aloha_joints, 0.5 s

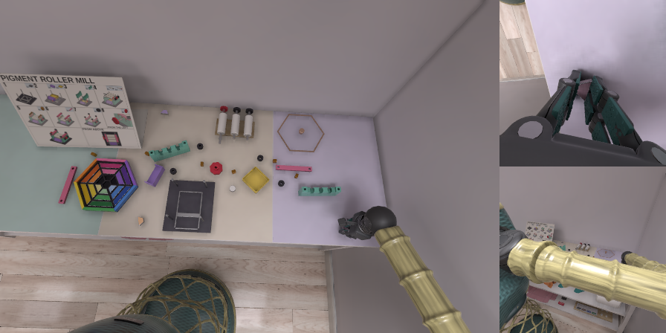R joints 114 87 43 108 -96 -68 -54, 555 -610 25, 0 0 -100, 97 -25 0, 18. Torso joints 696. Base. Camera 364 -211 1000, 36 2 -93, 18 -98 5
[1.995, 1.515, 0.747, 1.882, -1.674, -1.182, -0.943, 0.16, 0.696, 0.000, 0.000, 0.000]

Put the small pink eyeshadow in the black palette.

[2.035, 1.535, 0.770, 1.915, -1.670, -1.247, -0.930, 0.07, 0.696, 0.000, 0.000, 0.000]
